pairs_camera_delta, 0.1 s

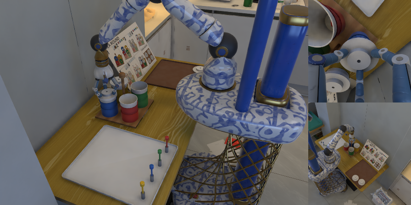R -232 -54 1219, 1 80 60, -97 -13 19, 56, tips 0 -36 145, 30 18 145, -31 19 145. Base. Camera 1558, -1 -80 -60

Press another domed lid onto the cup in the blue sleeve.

position x=+0 y=-9 z=-7 rotation rx=+0.0 ry=+0.1 rz=+0.0 grip=+5 thumb thumb_x=+0 thumb_y=-2 thumb_z=+1 index index_x=+2 index_y=+1 index_z=+0 middle middle_x=-2 middle_y=+1 middle_z=+0
